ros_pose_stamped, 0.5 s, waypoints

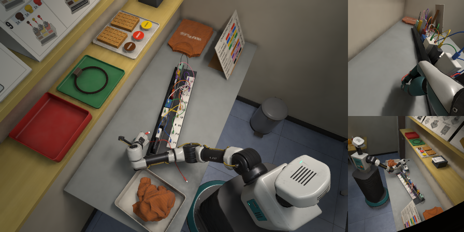R 384 -639 41, 20 -35 -92, -87 -50 0, 0, tips 15 39 125, 17 51 126, 6 43 73, -10 40 65, -21 39 59. Base. Camera 425 -103 1352, -22 -40 -89, -89 45 2
pose: {position: {x: 0.3837, y: -0.6393, z: 0.0410}, orientation: {x: 0.847, y: -0.490, z: 0.178, w: 0.103}}
gripper: {position: 0.0000}
thumb: {thumb_x: 0.0145, thumb_y: 0.0390, thumb_z: 0.1250}
index: {index_x: 0.0173, index_y: 0.0512, index_z: 0.1256}
middle: {middle_x: 0.0064, middle_y: 0.0435, middle_z: 0.0732}
ring: {ring_x: -0.0095, ring_y: 0.0404, ring_z: 0.0650}
little: {little_x: -0.0215, little_y: 0.0392, little_z: 0.0587}
base: {forward: 0.0000, left: 0.0000, turn_left: 0.000}

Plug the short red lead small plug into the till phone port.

pose: {position: {x: 0.3761, y: -0.6358, z: 0.0417}, orientation: {x: 0.859, y: -0.485, z: 0.132, w: 0.095}}
thumb: {thumb_x: 0.0144, thumb_y: 0.0335, thumb_z: 0.1238}
index: {index_x: 0.0159, index_y: 0.0605, index_z: 0.1257}
middle: {middle_x: 0.0064, middle_y: 0.0435, middle_z: 0.0736}
ring: {ring_x: -0.0100, ring_y: 0.0404, ring_z: 0.0643}
little: {little_x: -0.0208, little_y: 0.0392, little_z: 0.0591}
